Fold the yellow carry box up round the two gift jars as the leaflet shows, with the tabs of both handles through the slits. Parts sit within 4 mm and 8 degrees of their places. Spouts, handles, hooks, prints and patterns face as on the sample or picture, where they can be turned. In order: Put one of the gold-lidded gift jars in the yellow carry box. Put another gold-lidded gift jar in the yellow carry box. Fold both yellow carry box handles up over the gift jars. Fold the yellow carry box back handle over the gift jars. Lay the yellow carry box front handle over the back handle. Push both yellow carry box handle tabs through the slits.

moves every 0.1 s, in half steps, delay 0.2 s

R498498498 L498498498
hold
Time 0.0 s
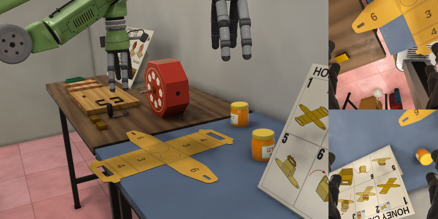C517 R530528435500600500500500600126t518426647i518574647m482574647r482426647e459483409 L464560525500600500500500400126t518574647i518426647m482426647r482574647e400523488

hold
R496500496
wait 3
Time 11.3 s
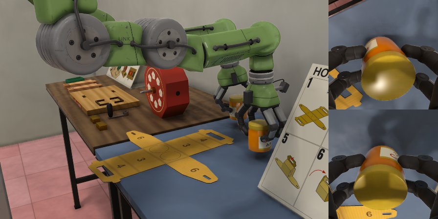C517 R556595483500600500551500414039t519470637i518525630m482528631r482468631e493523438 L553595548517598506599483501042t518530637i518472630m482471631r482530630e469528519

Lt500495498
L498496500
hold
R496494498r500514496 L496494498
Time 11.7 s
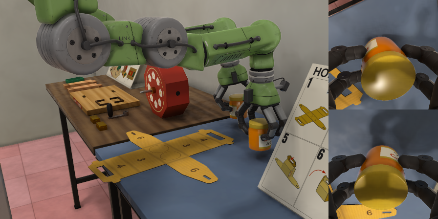C517 R556594483499600500551500414039t519471636i518526631m482528631r482468632e493523438 L553595548516599506599484501042t518530637i518472630m482471631r482530630e469528519

R494494499
Rm500489496
Ri500490497
R498496498
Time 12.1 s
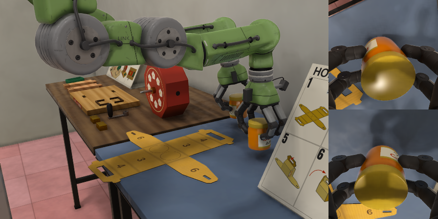C517 R556594483500600500551500414039t519471636i518526631m482528631r482468632e493523438 L553594548516598506599484501041t519530637i518472630m482471631r482530630e469528519

hold
R492496499500506500500 L494496499500498500500
R482496500500516500500m500489497 L486496498500496500500
R468496504500532498500 L473496497500492500500r500488497
R451496508500552498500 L462496498500488500500
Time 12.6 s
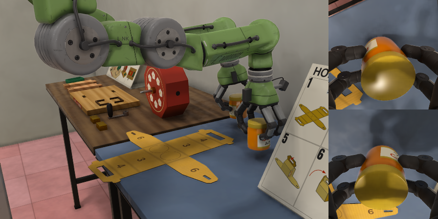C517 R555594483499600500548500412039t519471636i518526631m482528631r482468632e493523438 L553594548516599506599484502041t519530637i518472630m482471631r482530630e469528519

R437496509500564500500 L453494497500484500500
R430498508500570500500e481508494 L451496498500484500500e465538492
R430498508500574500500r500513496e462512486 L451498498500484500500
R432498508500574500500 L451498498498482502500
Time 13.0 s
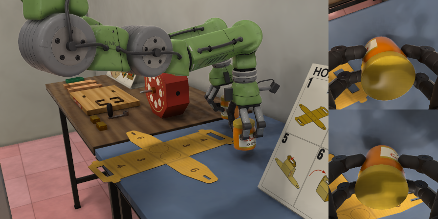C517 R545594484500600500510500401039t519471636i518526631m482528632r482468632e486526436 L545594547516598507598484512041t519530637i518472630m482471631r482530631e463534517

R434496508500572500500 L451496498498482502500
R434498508500570502500 L451498498500482500500
R432498508500570502500 L451498498500482500500t500495498
R432498508500570500500 L451496498500484500500
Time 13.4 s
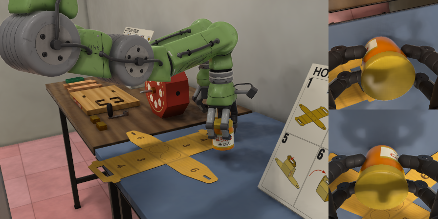C517 R531594486501600500457500410039t519471636i518526631m482528632r482468632e477529432 L535594547514599509596484524041t519530637i518472630m482471631r482530631e455541515

R435498510500570500500 L451498496500484502500
R435498510500572502500 L451498496500482502500
R435498510500568502500 L453498497500482500500
R434502508500560500500 L453498497500484500500
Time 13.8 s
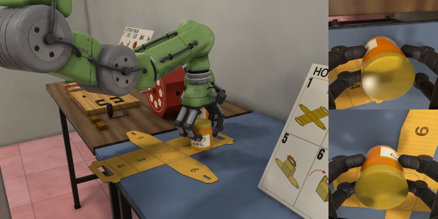C517 R516594489500600500418500443039t519471636i518526631m482528632r482468632e470533428 L524594546513599511592484536041t519529636i518472630m482471631r482530631e446546513

R437506511500544500500 L451498496500484500500
R441512513500524502500 L451496496500484500500
R449512514 L457498497500484500500i500510497
R463510510500502500500 L472498499500488500500
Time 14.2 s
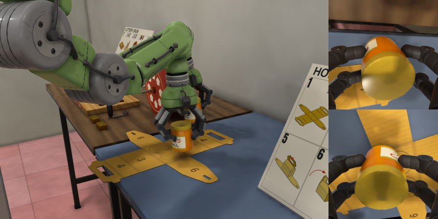C517 R503595491500600500402500478039t519471636i518526631m482528632r482468632e465536424 L514594546512599512586483548041t519529636i518472630m482471631r482530631e438550510

R479504507r500513497 L482498498500494502500
R490500501 Li500510496m500511496
R496498498502500502500
Lt500495498
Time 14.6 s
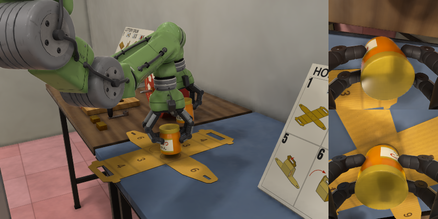C517 R496598493500600499402500480039t519471636i518526631m482528632r482468632e463537424 L509594546511599513583484554041t519529636i518472631m482471631r482530631e433551509

hold
hold
Lr500489497
R502498500 L498496498
Le500508500
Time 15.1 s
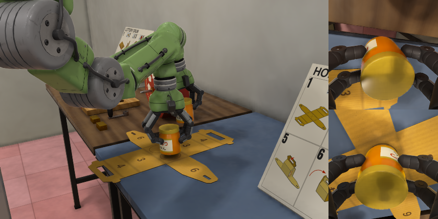C517 R496598493500600500402500480039t519471636i518526631m482528632r482468632e463538423 L509594546511599513583484554041t519529636i518472631m482471631r482530631e433551509

hold
L498496498
hold
R498498498
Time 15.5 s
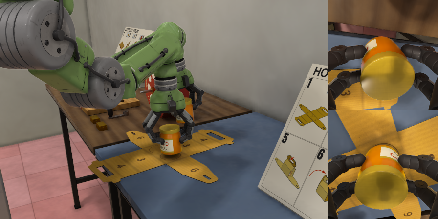C517 R496598493500600500402500480039t519471636i518526631m482528632r482468632e463538424 L509594546511599513583484554041t519529636i518472631m482471631r482530631e433552509

R496502498
R494506499
R494510499
R496512498
R498510498
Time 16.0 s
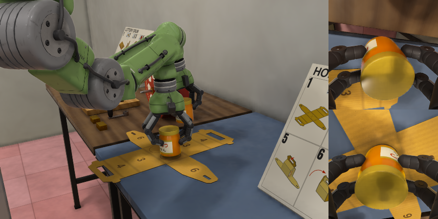C517 R496599493500600500402500480039t519471636i518526631m482528632r482468632e463538423 L509594546511599513583484554041t519529636i518472631m482471631r482530631e433552509

R498508498t500503499i500492497m500491496r500510497
Rt500502499i500497499m500496499r500504499
Rt500500501i500501500m500501500r500500501
R498500498t500499502r500499502
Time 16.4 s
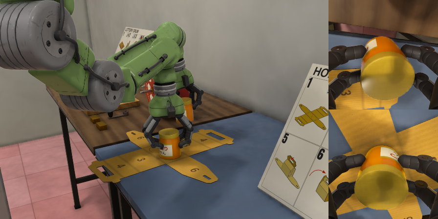C517 R496601494500600500402500480039t519471636i518526631m482528632r482468632e463539423 L509594546511599513583484554041t519529636i518472631m482471631r482530631e433551509

R500496498t500498502i500502500m500502500r500498504
R498486498t500497504i500503500m500502500r500498505
R498470498t500494506i500507500m500506502r500495508
R498446498t500493505i500511508m500509508r500495507e502476504 Lr500489498
R498428496t500497500i500502500m500501499r500501497e502464504 Le500502500
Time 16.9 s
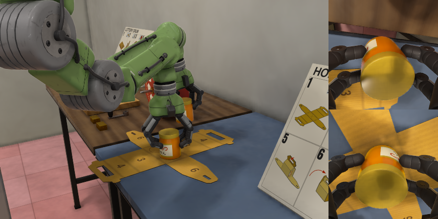C517 R496600493500600500402500480044t519468639i518528631m482530632r482465636e463539423 L509594546510599513583484554041t519529636i518472631m482471631r482530631e433552509

R492434485498510500500t499504491m500497496r500504493
R486454465498520500500t499506488i500496495
R475478443498534502500t500504490r500503493
R465502422496548504500t500501498i500499500m500498501r500502501
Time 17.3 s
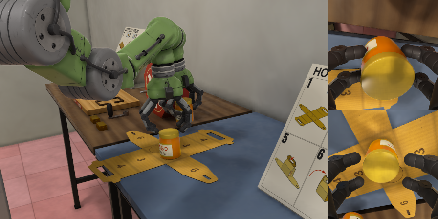C517 R495588492500600500401500483053t519464640i518533633m482533633r482465637e463533423 L509594546511599513583484554041t519529636i518472631m482471631r482530631e433552509

R461514412495554505500t500498501i500500499m500500499r500501498
R459518412495556505500t500500501i500499499m500499499r500501499 Lm500511497
R451524427494556503500t500503500i500494497m500494497r500507495e470522433 Le502498500
R439534445494556503500t500501498i500500499m500501500r500499500
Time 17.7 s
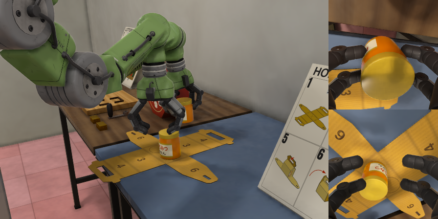C517 R489586477498600499401498515048t518468633i518531631m482531631r482467634e456533409 L509594546511599513583484554041t519529636i518472631m482471631r482530631e433552509

R427542464492556503500i500502501r500499500
R419548477492556503500t500499498
R418550484494554503500i500502501
R418548486494554503500
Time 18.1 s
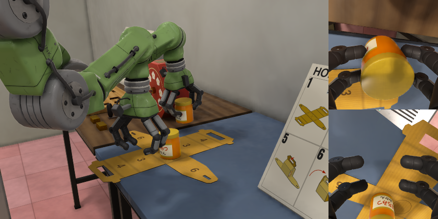C517 R476593465495600497416497554045t518469631i518530630m482530630r482469631e452538396 L509594546510599513583484554041t519529636i518472631m482471632r482530631e433552509

R432538490494544503500
R453526493496530502500 L498498496
R473514497500516502500e507516493 L490498487e500498498
L481496472
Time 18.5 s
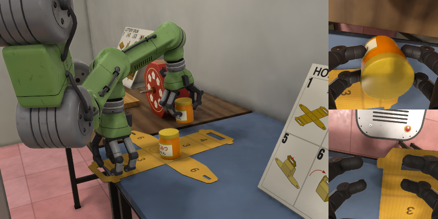C517 R460602462493600494442500581047t518468630i518531631m482531630r482468631e456543389 L509594546511599513583484554041t519529636i518472631m482471632r482530631e433552509

R498500498500500502500 L466496448
L451496427
R498500498 L442498414m501511495
L441498412
